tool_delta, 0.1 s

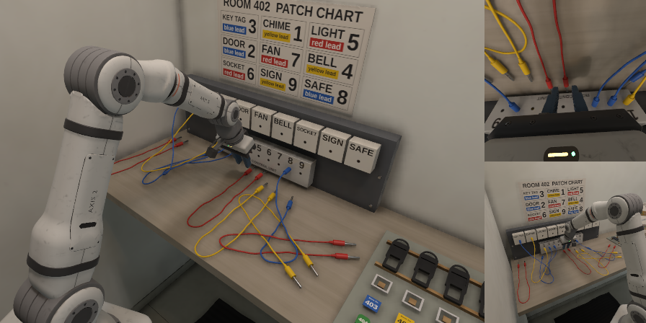R 15 544 862, 26 90 34, -79 0 61, 26. Camera 608, 1 53 85, 100 -2 0

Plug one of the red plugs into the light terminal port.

R499499504500500500500
